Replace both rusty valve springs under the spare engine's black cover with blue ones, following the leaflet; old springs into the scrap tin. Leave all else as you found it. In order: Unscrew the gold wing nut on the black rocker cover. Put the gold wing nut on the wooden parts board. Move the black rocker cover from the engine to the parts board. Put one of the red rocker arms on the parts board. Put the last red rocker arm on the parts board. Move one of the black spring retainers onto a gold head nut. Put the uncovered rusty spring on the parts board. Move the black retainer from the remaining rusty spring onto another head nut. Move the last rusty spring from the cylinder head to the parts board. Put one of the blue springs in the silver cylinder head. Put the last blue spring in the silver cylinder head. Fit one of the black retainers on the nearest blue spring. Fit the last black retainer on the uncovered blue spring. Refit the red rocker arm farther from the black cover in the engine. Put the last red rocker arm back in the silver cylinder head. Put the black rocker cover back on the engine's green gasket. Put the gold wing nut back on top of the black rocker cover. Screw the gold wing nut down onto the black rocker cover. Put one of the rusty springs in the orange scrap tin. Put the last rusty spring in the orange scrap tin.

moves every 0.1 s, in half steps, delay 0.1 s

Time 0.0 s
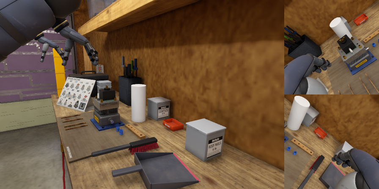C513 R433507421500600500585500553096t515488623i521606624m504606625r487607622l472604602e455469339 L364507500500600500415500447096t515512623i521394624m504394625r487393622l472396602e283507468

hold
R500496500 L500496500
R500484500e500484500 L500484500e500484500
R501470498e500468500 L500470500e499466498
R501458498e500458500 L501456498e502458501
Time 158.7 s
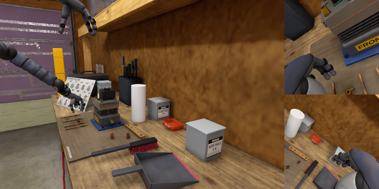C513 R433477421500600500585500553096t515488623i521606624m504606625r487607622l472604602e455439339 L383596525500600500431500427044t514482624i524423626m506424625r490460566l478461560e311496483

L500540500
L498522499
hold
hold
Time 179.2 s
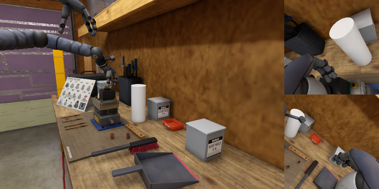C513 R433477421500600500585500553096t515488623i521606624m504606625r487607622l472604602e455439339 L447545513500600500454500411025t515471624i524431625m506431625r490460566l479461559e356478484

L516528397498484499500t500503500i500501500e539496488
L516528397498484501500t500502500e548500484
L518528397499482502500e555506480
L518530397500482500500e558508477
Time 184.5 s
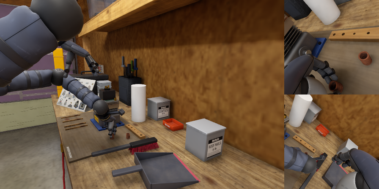C513 R433519421500600500585500553096t515488623i521606624m504606625r487607622l472604602e455480339 L454610466500600500486500401020t515470624i524436625m506435625r490460566l479461559e384529472

Lt500501500i500503500m500502500
Lt500496499i499501499
Lt501491498i499502499m500502499r500499498l500500498
Lt501488496i499504498m500504498r500500497
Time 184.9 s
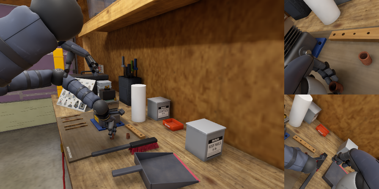C513 R433519421500600500585500553096t515488623i521606624m504606625r487607622l472604602e455480339 L454609466500600500486500401018t515470624i524438625m506437625r490460566l479461559e384529472

L500492500l501500497
L500478500t501490497i499507498m499506498r500500497
L506464502499502498500r500500497l501499498
L513458506499502496500r500500497l500500498
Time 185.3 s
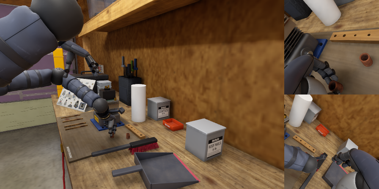C513 R433519421500600500585500553096t515488623i521606624m504606625r487607622l472604602e455480339 L455607466500600500486500401016t515468624i524438625m506437625r491460562l479461556e383528472

L535458516498502493500m500505498r500500497l500500498e503480497
L559464527498502491500e516488488
L580470534499504489500i499505499r500499497l500499498e529496479
L591476538499504489500e535506472
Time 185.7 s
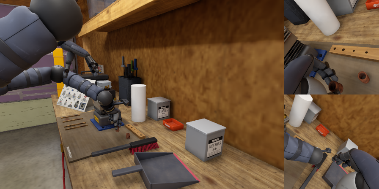C513 R433519421500600500585500553096t515488623i521606624m504606625r487607622l472604602e455481339 L464598470506600499484500401016t515469624i524439625m506438625r491460559l479461554e384524471

L589482537499504487500e542512468
L580488534499504487500t500489497r499499499l500499499
L563490528499502489500
L542496520498502491500
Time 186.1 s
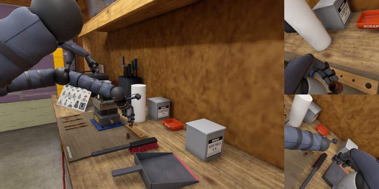C513 R433519421500600500585500553096t515488623i521606624m504606625r487607622l472604602e455481339 L483595478514599497481500402016t515469624i523439625m506438625r490459557l479459552e392526465

L524498511500502492500r500498499l500499499
hold
hold
hold
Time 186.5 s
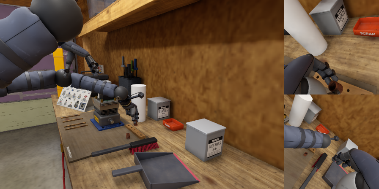C513 R433519421500600500585500553096t515488623i521606624m504606625r487607622l472604602e455481339 L487594479518598496480500402016t515468624i523439625m506437625r490457556l478458551e395529462

hold
L499500502
L497500503 B500500499
R501500498 B500500498
R503500497 L496500501500498500500 B500500496
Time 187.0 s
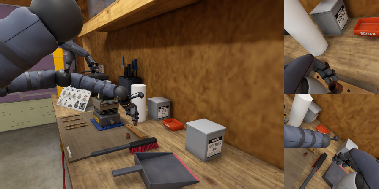C513 R433519421500600500585500553096t515488623i521606624m504606625r487607622l472604602e455481339 L487594480518598497480500402016t515468624i523439625m506437625r490457556l478458551e394529463

R504500495500502500500 B501500495
R504500495 L495500503 B501500494
L492500506 B501500494
R501500498 L487500511500498500500 B501500493
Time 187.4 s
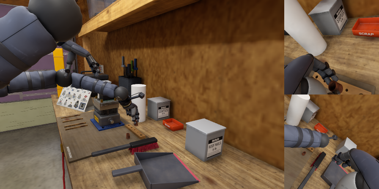C513 R435519419500600500586500551096t515488623i521606624m504606625r487607622l472604602e455481337 L488594478518598497480500402016t514468624i523439625m506437625r490457556l478458551e396529463

R501500498 L484498512500496500500 B501500492
L484498512 B501500491
R503500497500502500500 L484500512500498500500 B501500490
R504500495 L482500514500496500500 B501500489
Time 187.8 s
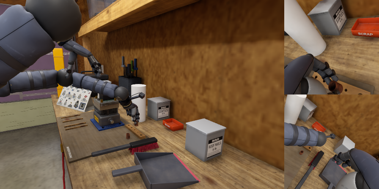C513 R437519417500600500587500549096t515488623i521606624m504606625r487607622l472604602e456481335 L489594478518598496479500402016t514468624i523439625m506437625r490457556l478458551e396528464

L479500517499496502500e489490511 B501500488
R501500498 L478498519499496502500t502490498i499506498 B501500487
R501500496 L476498520500494500500 B502500486
R501500496500502500500 L473500522500494500500 B502500485
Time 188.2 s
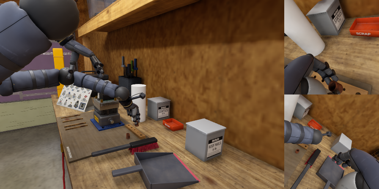C513 R441519413500600500589500545096t515488623i521606624m504606625r487607622l472604602e456481331 L489594477517598496478500402016t515469624i523439625m506437625r490457556l478458551e398527466

L472500526500494500500 B502500485
R502500499 L470500527500494500500 B502500484
L465498528500494500500 B502500483
R501500496 L466500526500494500500 B502500482
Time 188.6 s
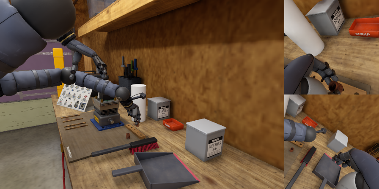C513 R445519409500600500591500540096t515488623i521606624m504606625r487607622l472604602e456481326 L490594477517598496478500402016t515469624i523439625m506438625r490457556l478458551e399526469

L465500528500494500500 B502500482
R501498496 L464500532500494500500e473492522 B502500481
R501498498500502500500 L462500533500492500500e469490523 B502500480
R501498498 L460498533500492500500e466492524 B502500479
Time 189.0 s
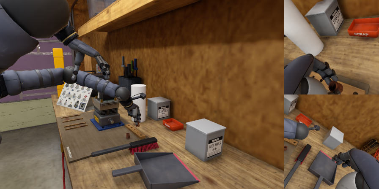C513 R449519404500600500594500535096t515488623i521606624m504606625r487607622l472604602e455481320 L491594476518598496477500403016t515469624i523439625m506438625r490457556l478458551e400525472

R501500496 L459498534499492502500e466496524 B502500479
L459500536499492502500e466498524 B503500479
L456500538500492500500e464496525 B503500478
R502500499 L456500540500490500500 B503500477
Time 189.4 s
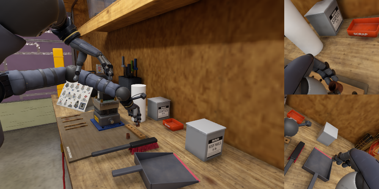C513 R453519397500600500596500529096t515488623i521606624m504606625r487607622l472604602e454481314 L491594475517598496477500403016t515469624i523439625m506438625r490457556l478458551e402524474

L454500539500490500500 B502500477
L452498539500490500500 B502500477
R499500498 L451498541500492500500 B503500476
R499500498500502500500 L451500542500492500500 B503500476
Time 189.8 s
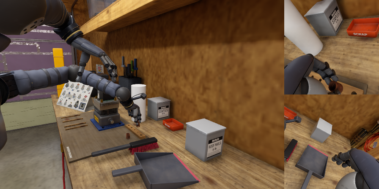C513 R458519391500600500598500522096t515488623i521606624m504606625r487607622l472604602e453481307 L491594475518598496478500403016t515469624i523439625m506438625r490457556l478458551e403524477

L453502543499490502500e461494522 B503500476
L451500542499490502500 B503500475
R501500498 L451498542500490500500 B503500475
L448500544500490500500 B503500475
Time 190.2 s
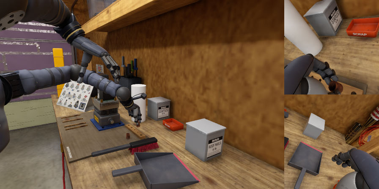C513 R462519383500600500599500514096t515488623i521606624m504606625r487607622l472604602e450481300 L491594475517598496477500403016t515469624i523439625m506438625r490457556l478458551e405523480

R499498498 L448498544500490500500 B503500475
L448500546500490500500 B503500474
L448500546500490500500t500489497 B503500474
L448498544502490501500 B503500475
